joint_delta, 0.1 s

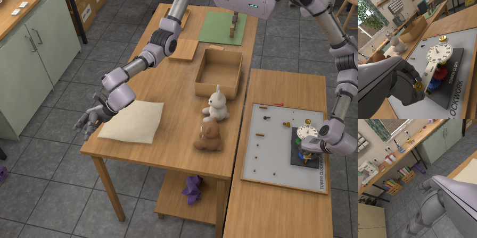R joints 48 -1 53 140 68 -34, 774 -275 354, 87 -8 -49, -31 -86 -40, 96, tips 15 -12 123, 26 105 124, 5 106 125, -16 106 122, -40 102 103. L joints -14 41 84 78 -88 -117, 227 438 91, -2 -3 -100, 27 96 -3, 23, tips 15 -28 124, 22 -66 125, 5 -66 126, -12 -43 55, -28 -40 50. Torso joints 675. Base. Camera 1211 526 1305, -53 -41 -74, -56 83 -6

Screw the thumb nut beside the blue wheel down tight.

R499500501499500500500t500500500 L391566551634744680504t500503500i500498500m500498500r500500500l500500500 B500500500
